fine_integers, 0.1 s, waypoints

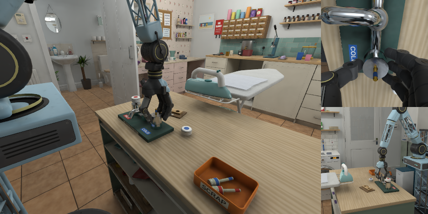R 504 21 77, 0 0 -100, 100 -4 0, 49, tips 0 -35 176, 30 28 177, 0 37 179, -30 28 177. Camera 129 -455 386, 59 70 -40, 76 -65 -1
50397,2086,7718,22673,21736,11,4942,0,-3524,17612,3034,2825,17708,0,3748,17868,-3034,2834,17699

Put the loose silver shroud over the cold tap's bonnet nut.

50514,1876,13453,22718,21744,-47,6910,0,-4672,17608,3034,4351,17815,0,4799,17863,-3034,4361,17807
